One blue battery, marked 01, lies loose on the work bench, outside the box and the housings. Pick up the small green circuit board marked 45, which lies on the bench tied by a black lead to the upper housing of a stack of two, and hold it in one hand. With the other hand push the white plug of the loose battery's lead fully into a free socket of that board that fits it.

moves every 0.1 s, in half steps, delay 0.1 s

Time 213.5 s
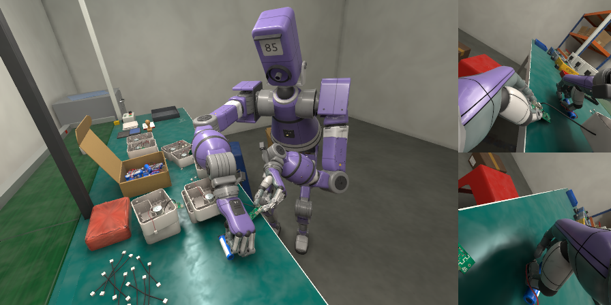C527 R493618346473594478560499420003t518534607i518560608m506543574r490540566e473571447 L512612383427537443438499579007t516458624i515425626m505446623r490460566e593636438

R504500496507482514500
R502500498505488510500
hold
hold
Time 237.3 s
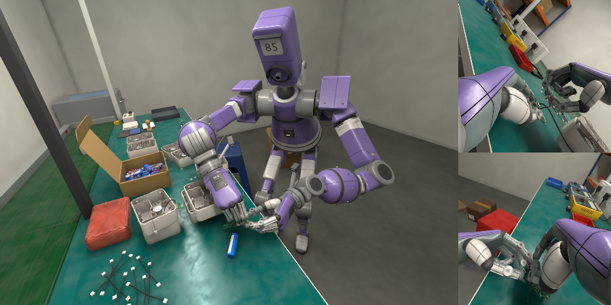C527 R500601360530595506528498404000t517539607i519555608m507544568r490541561e467574451 L503606364401510502502498600007t516457624i515424626m505446623r490460566e618617415

R503506508
hold
hold
hold
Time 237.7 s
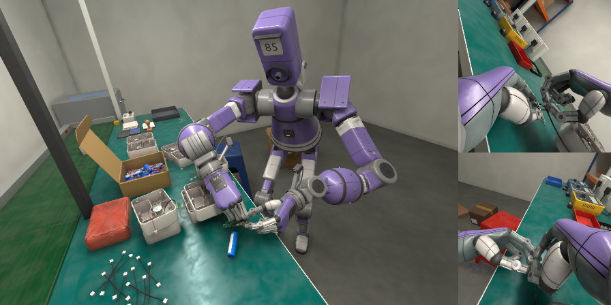C527 R501603362535594507526498403000t517539607i519555608m507544568r490541561e465576453 L503606364400508505504495600007t516457624i515424626m505446623r490460566e619616414

hold
hold
hold
hold
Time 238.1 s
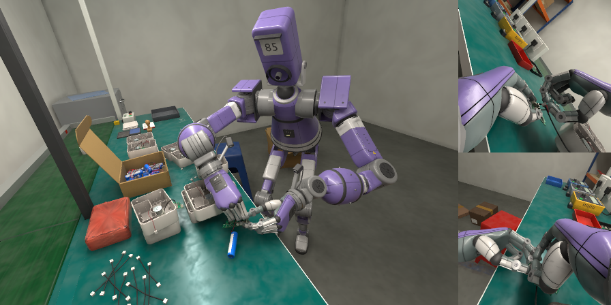C527 R501603362535594507526498404000t517539607i519555608m507544568r490541561e465576453 L503606364400508505504495600007t516457624i515424626m505446623r490460566e619616414

hold
hold
R500502502498506506500
R500506502495514512500
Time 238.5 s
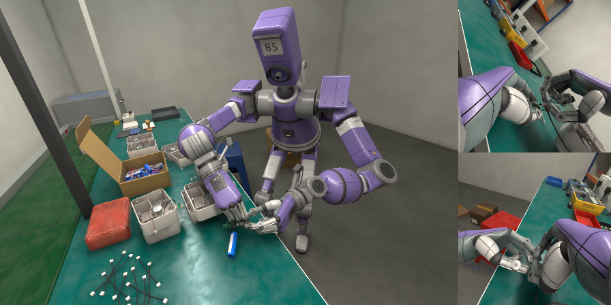C527 R501603362535594507526498404000t517539607i519555608m507544568r490541561e465576453 L503606364400508505504495600007t516457624i515424626m505446623r490460566e619616414

R500506502493516514500
R500506502495516514500
R502506502495516514500
R502506502495516514500
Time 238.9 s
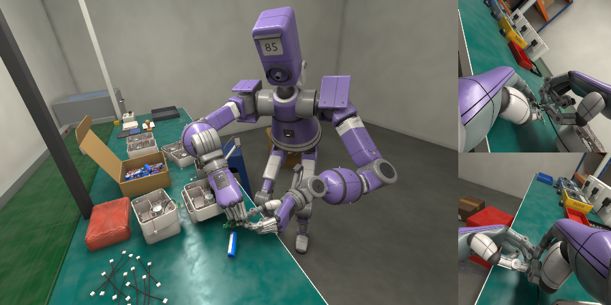C527 R500604362526597501516496401000t517540607i519555608m507544568r490541561e462576455 L503606364400508505504495600007t516457624i515424626m505446623r490460566e619616414

R500504502497510510500
hold
hold
hold
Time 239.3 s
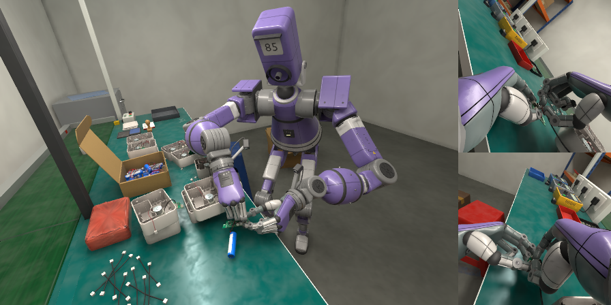C527 R500605362519598496509495401000t517540607i519555608m507544568r490541561e461576456 L503606364400508505504495600007t516457624i515424626m505446623r490460566e619616414

R500502500500498498500
R500504500500494498500
R500504500500494498500
R502502500500494498500
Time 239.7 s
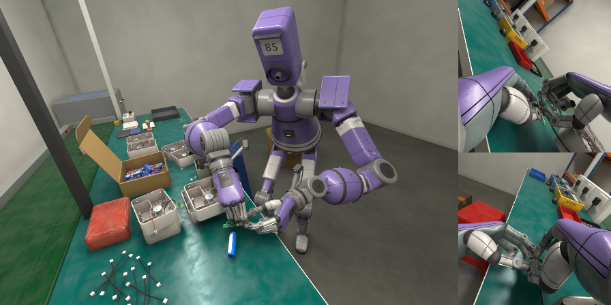C527 R500605363520598497511495401000t517540607i519555608m507544568r490541561e461576456 L503606364400508505504495600007t516457624i515424626m505446623r490460566e619616414

hold
R502502502
R502500502
R502500502
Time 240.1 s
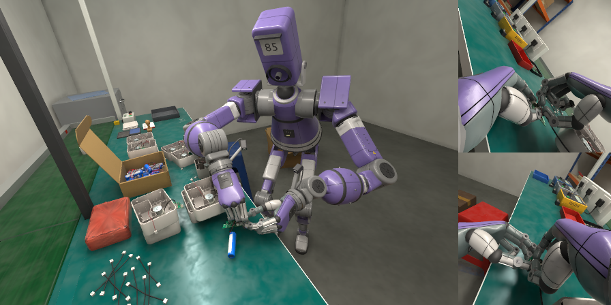C527 R500606363521598497513494401000t517540607i519555608m507544568r490541561e461577456 L503606364400508505504495600007t516457624i515424626m505446623r490460566e619616414

hold
hold
R502502500502500498500
hold
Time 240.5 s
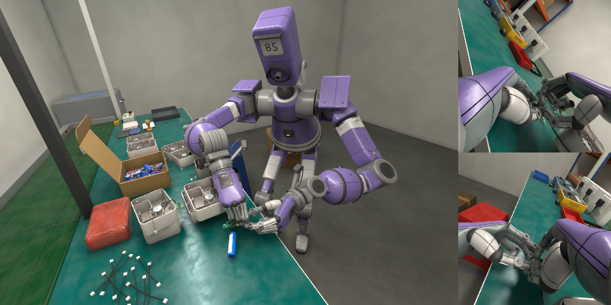C527 R501606363521598497513494401000t517540606i519555608m507544568r490541561e461577456 L503606364400508505504495600007t516457624i515424626m505447623r490460566e619616414

R500502500504498494500
R498502500507498488500
R498504498509498485500i500497499
R500504498507498486500
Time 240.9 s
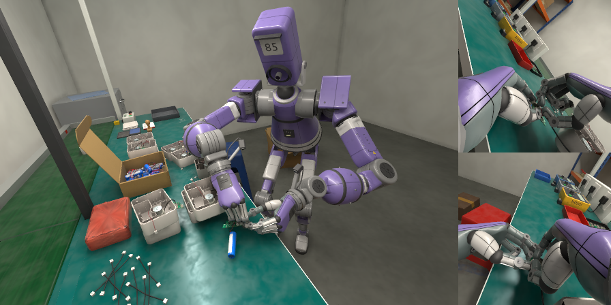C527 R501606363526597501514497401000t517540606i519555608m507544568r490541561e462577456 L503606364400508505504495600007t516457624i515424626m505447623r490460566e619616414

R498504498509498485500
R498504498509498485500
R498504498509496483500
R498504500509496485500
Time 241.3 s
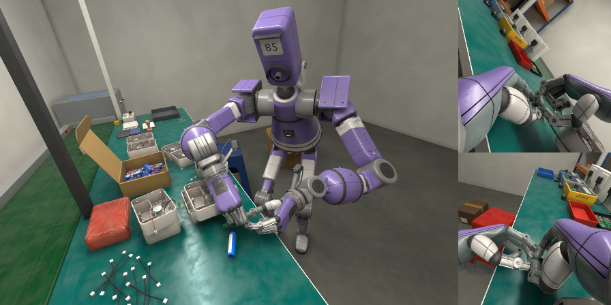C527 R501606363536593507516502401000t517540606i519555608m507544568r490541561e464578454 L503606364400509505504495600007t515457623i515424626m505446623r490460566e619616414

R498504500507498489500
Lt499499499
R500504500502500498500 Lt498499499
Lt498500499
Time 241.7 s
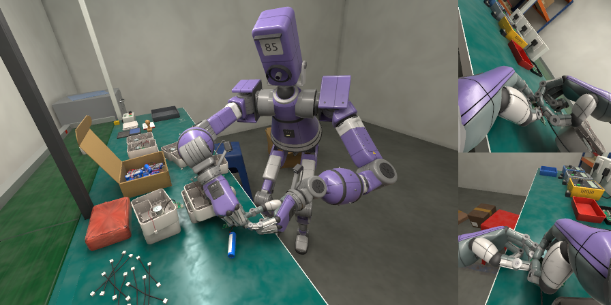C527 R501606363543589512518505402000t517540606i519555608m507544568r490541561e466578452 L503606364400509505504495600007t515458624i515424626m505447623r490460566e619616414

Lt498498499
L500498500t498495498
Lt498493498m500499500
hold
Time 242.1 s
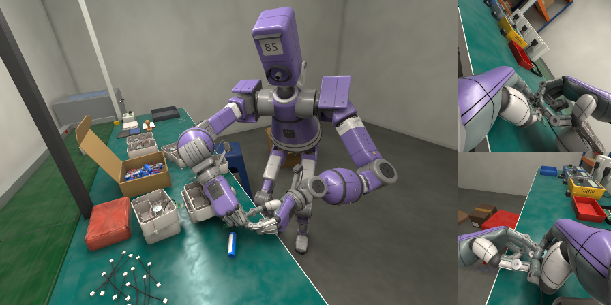C527 R501606363544589513518505402000t517539606i519555608m507544568r490541561e466578452 L503606363400509505504495600008t515459623i515425626m505447623r490460566e619616414

hold
R500502500494490502500
R500502498486480507500t501502499
R502500498485476509500m500500501
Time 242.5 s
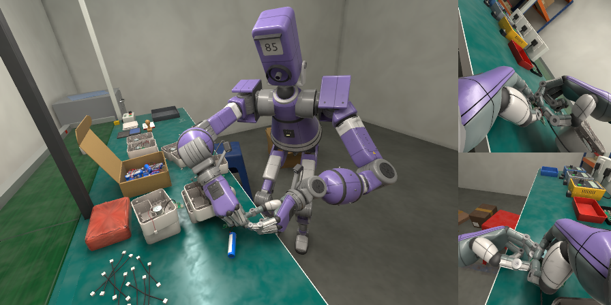C527 R501606363543589513521504402000t517539606i519555608m507544568r490541561e466578452 L503606364400508505504495600007t515458623i515424626m504447623r490460566e619616414

R502500500485474509500r500500501
R502500500484474507500m500500502
R502502500484476507500t500502499i500498499
R502502500485474509500r500500501
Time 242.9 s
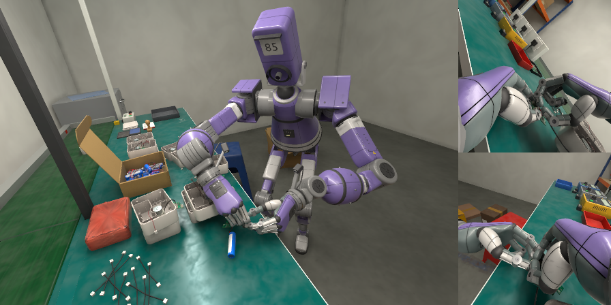C527 R501606362536593509538495408000t518539607i519555608m507544569r490541561e468579451 L503606364400508505504495600007t514458623i515424626m504446623r490460566e619616414

R502502500485476509500
R502500500490484505500
hold
Rm500500501
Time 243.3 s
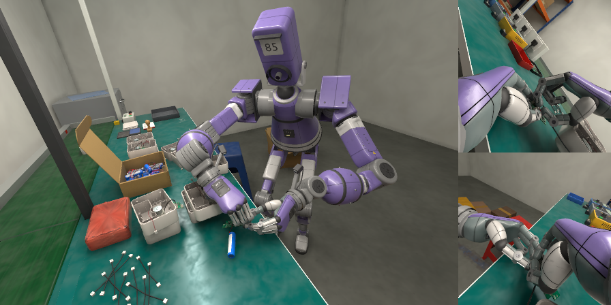C527 R501607362530595505552488416000t518539607i519555608m507544570r490541562e469579450 L503606364400509505504495600007t514458623i515424626m504446623r490460566e619616414

hold
hold
R500504500
Rt500503498i501496498m500500499
